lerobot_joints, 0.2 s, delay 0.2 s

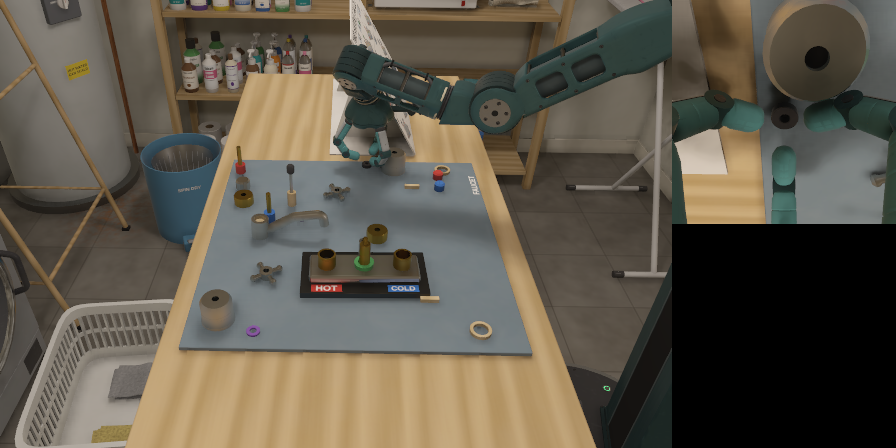R joints 3 46 58 -42 -109 -90, 593 -93 24, 0 0 -100, 27 96 0, 32, tips 0 -24 136, 21 12 136, -21 12 136. Torso joints 699. Base. Camera 390 1001 680, 19 -78 -60, -97 -25 1
{"j1.pos": 2.7, "j2.pos": 46.3, "j3.pos": 58.2, "j4.pos": -41.6, "j5.pos": -109.5, "j6.pos": -89.7, "grip.pos": 21, "thumb_x.pos": 0.0, "thumb_y.pos": -24.3, "thumb_z.pos": 136.3, "index_x.pos": 20.8, "index_y.pos": 12.0, "index_z.pos": 136.3, "middle_x.pos": -20.9, "middle_y.pos": 12.1, "middle_z.pos": 136.4, "t1.pos": 699.1, "forward.pos": 0.0, "left.pos": 0.0, "turn_left.pos": 0.0}

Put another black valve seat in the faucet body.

{"j1.pos": 2.6, "j2.pos": 46.2, "j3.pos": 56.0, "j4.pos": -41.0, "j5.pos": -107.8, "j6.pos": -88.1, "grip.pos": 13, "thumb_x.pos": 0.0, "thumb_y.pos": -18.3, "thumb_z.pos": 136.3, "index_x.pos": 16.3, "index_y.pos": 9.5, "index_z.pos": 136.3, "middle_x.pos": -16.4, "middle_y.pos": 9.6, "middle_z.pos": 136.4, "t1.pos": 699.1, "forward.pos": 0.0, "left.pos": 0.0, "turn_left.pos": 0.0}
